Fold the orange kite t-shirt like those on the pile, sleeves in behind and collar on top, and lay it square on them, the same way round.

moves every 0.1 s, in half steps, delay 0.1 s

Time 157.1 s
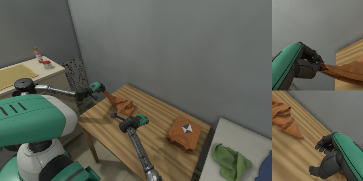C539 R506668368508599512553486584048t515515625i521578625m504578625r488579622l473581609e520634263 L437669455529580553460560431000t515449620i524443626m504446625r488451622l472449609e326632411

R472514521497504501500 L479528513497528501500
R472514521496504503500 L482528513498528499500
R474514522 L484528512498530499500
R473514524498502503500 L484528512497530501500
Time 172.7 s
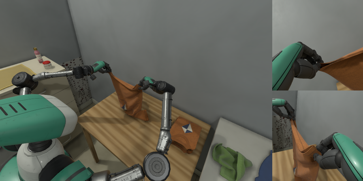C539 R512622405449581530499465593000t518550621i521561626m504554624r487551622l472553609e518628295 L456619452543575550451566443000t515449620i524444626m504446625r488451622l472449609e340615412

R521454496499514518500 L519450495503494499500e529466493
R521454496504512514500 L518450496503494499500
R519456495507512513500 L516452495501494498500
R518458496505514512500 L516454495501494498500
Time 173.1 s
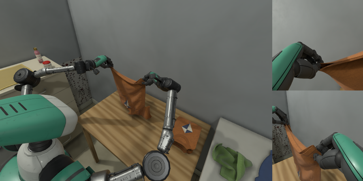C539 R517613404443574536513465593000t518550621i521561626m504553624r487551622l472553609e518625295 L460608451541574553455567442000t515449620i524444626m504446625r488451622l472449609e346608411

R518458496504514514500 L517454498501494498500
R518458496504512514500 L515454497503494499500
R518458496507512513500 L515454497503494499500
R517458498507512513500 L515454497503494499500
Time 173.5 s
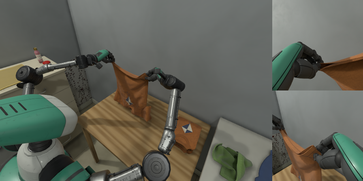C539 R521604404439566544525464590000t518550621i521561626m504553624r487551622l472553609e518624294 L464599451539573556457568440000t515449620i524444626m504447625r488451622l472449609e352604409

R518460496504512514500 L515454497502494497500
R515460497504512514500 L514456496502494497500e530488496
R513460498505514512500 L513456498503494499500
R513462498505514512500 L512458500503494499500
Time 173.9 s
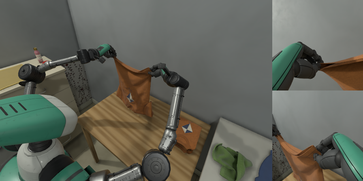C539 R524596404438560551535463586000t518550621i521561626m504553624r487551622l472553609e517622294 L467590451538572558461569439000t515449620i524444626m504447625r488451622l472449609e357601408

R513464498504512514500 L513458498501494498500
R514462499504512514500e494484494 L513458501501494498500
R512462500505512512500 L512458500503494499500
R512466500505512512500 L509462500503494499500
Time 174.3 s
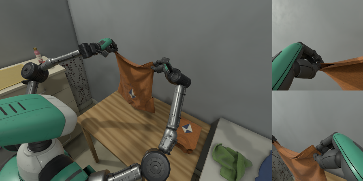C539 R527588404437552558546465581000t518550621i521561626m504553624r487551622l472553609e516619293 L469582451536572560464570438000t515449620i524444626m504447625r488451622l472449609e364598406

R504478500504508509500 L505474498
hold
R500500500
hold
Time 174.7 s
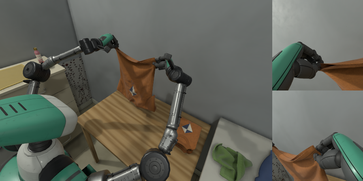C539 R528583404438547563553466578000t518550621i521561626m504553624r487551622l472553609e516618293 L471576451534571562465571438000t515449620i524444626m504447625r488451622l472449609e367596404

hold
hold
hold
hold
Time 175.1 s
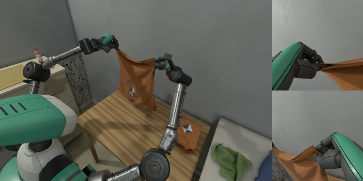C539 R529583404438547563553466578000t518550621i521561626m504553624r487551622l472553609e516618293 L471576451534571562465571438000t515449620i524444626m504447625r488451622l472449609e367596404

hold
hold
hold
hold
hold
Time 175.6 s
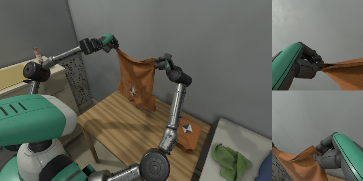C539 R529583404438547563553466578000t518550621i521561626m504553624r487551622l472553609e516618293 L471576451534571562465571438000t515449620i524444626m504447625r488451622l472449609e367596404

hold
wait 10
R515498518499508497500 L514500519504502497500
R531498535501514494500 L530500537506502497500e522504501
R535500544503518495500 L537502545506502497500
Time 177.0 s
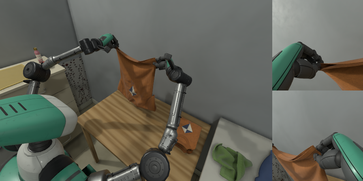C539 R531583406441548565555465576000t518550621i521561626m504553624r487551622l472553609e515617296 L473576454535569563466572440000t515449620i524444626m504447625r488451622l472449609e370596405

R536502543503520495500 L535500544507502495500
R534500537503520495500 L532502541507502495500
R531498535505520496500 L530500537507502495500
R527500533505520496500 L528500536507502495500
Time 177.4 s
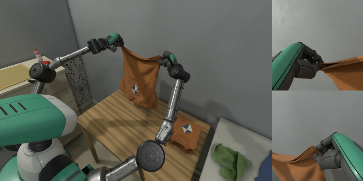C539 R539583416452548573563461567000t518550621i521561626m504553624r487551622l472553609e512615302 L480577463538566565467575444000t515449620i524444626m504447625r488451622l472449609e377599405

R526502531504518493500 L526502535508502493500
R525502530501516494500 L527504533507502495500e524508497
R523502529501516494500 L527504533507502495500
R523502529501514494500 L525502532506502494500
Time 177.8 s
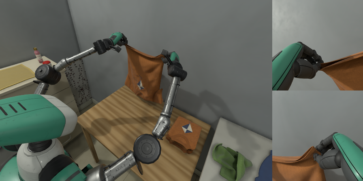C539 R545584423464548580569457558000t518550621i521561626m504553624r487551622l472553609e510614307 L486577471541561568468579448000t515449620i524444626m504447625r488451622l472449609e383601405

R524504527503514495500 L525506532505502496500
R523506529503514495500 L525506532505502496500
R523508529501514494500 L525508532506504497500
R520510525501514494500 L524508531506502497500
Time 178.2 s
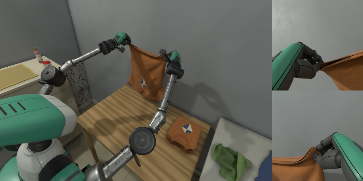C539 R550585428472548583572454551000t518550621i521561626m504553624r487551622l472553609e507613312 L491579477543558569469582451000t515449620i524444626m504447625r488451622l472449609e388603404

R517510523501514494500 L521510528506502494500
R515512518501514494500 L518510521506502494500
R512512516501514494500 L514514519506502497500
R509512509501514494500 L508514514506502497500
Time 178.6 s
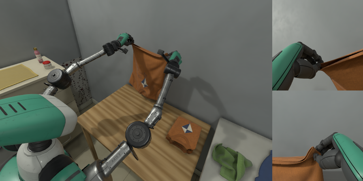C539 R554587433483549585575450544000t518550621i521560626m504553624r487551622l472553609e504614317 L496581483547554570471584455000t515449620i524444626m504447625r488451622l472449609e395607403

R503514506502512497500e506490485 L505516507505502496500
R500518500501504498500 L498518499e487500511
R497522494501496498500 L494524494500500500500
R495528488501494498500 L488526489499500502500
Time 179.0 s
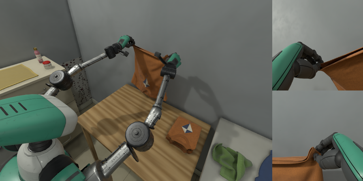C539 R555591435490549587576447538000t518550621i521560626m504553624r487551622l472553609e506613313 L497585485548550571472586458000t515449620i524444626m504447625r488451622l472449609e393609405

R492536486500492500500 L486536483
R488538484499492502500 L484540480496500503500
R486538483498490499500 L482542479
R484538480497486498500 L479540477494502503500
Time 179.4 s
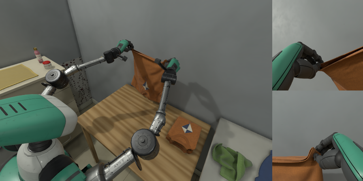C539 R553599432485549586574447542000t518550621i521560626m504553624r487551622l472553609e511617306 L494593482548552571471585457000t515449620i524444626m504447625r488451622l472449609e385611410

R483540477492480498500 L476540473492504507500
R479542472489476499500 L472542468491504509500e452498512
R475542468489474499500 L468544464491506509500e446498511
R472544464492474498500 L465546460492506507500
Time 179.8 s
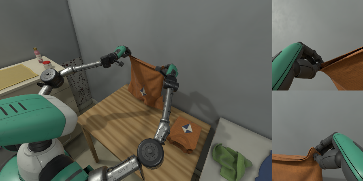C539 R549609427474554580566449555000t518550621i521560626m504553624r487551622l472553609e516624300 L489603476547558566466581453000t515449620i524444626m504447625r488451622l472449609e374611413

R470546463492476498500 L464550457491504509500
R470546463489476499500 L462548456489504508500
R470546463489476499500 L462548456489506508500
R470548463489476499500 L462548458491506509500e454506504
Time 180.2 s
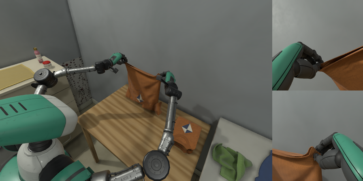C539 R543618420463559572556452568000t518550621i521560626m504553624r487551622l472553609e519630295 L483612467547564561461577449000t515449620i524444626m504446625r488451622l472449609e366613415

R471548466490476497500 L465548460491504509500e458506502
R471546466494478494500e506520476 L467546461492504507500e462508499
R473548467495480493500e507520472 L468550464492506507500
R475542468497482489500 L469546465492508507500
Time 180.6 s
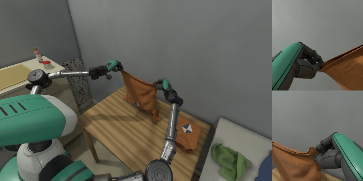C539 R537628412454564561542455579000t518550620i521560626m504553624r487551622l472553609e521635289 L475623458545570555456572446000t515449620i524444626m504446625r488451622l472449609e357615416

R473546467497482489500 L469548465492508510500
R473544467499482490500 L469546465492506510500
R475544468499484490500 L469548465493506508500
R474546469497484489500 L471548466492506507500e470510497
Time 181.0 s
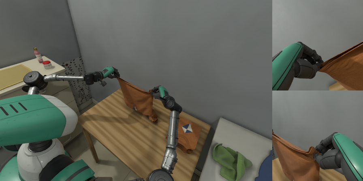C539 R531638405451569554528454584000t518550620i521560626m504553624r487551622l472553609e522640283 L469633450544575549449566445000t515449620i524444626m504446625r488451622l472449609e349619416

R472544468497482489500 L470546467492506507500
R472544468499482490500 L471544466493506508500
R474546469499484490500 L471548466492506510500
R474544469497484489500 L472546468491506509500
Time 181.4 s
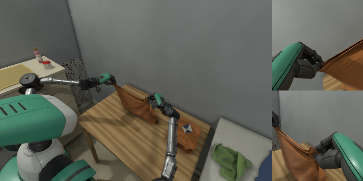C539 R525648398451573547514454587000t518550620i521560626m504553624r487551622l472553609e522644277 L462644443542580543444560444000t514448620i524444626m504446625r488451622l472449609e342622415

R475540470496484491500 L473542471492506507500
R483524481498488495500 L482526479
R495508493 L493510492499502502500
hold
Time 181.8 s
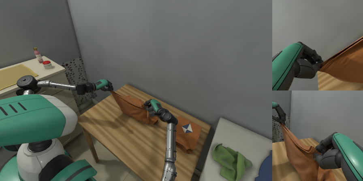C539 R520656392451577541502454589000t518550620i521560626m504553624r487551622l472553609e521647273 L457652436540584537439555443000t514448620i524444626m504446625r488451622l472449609e337625415

hold
hold
hold
hold
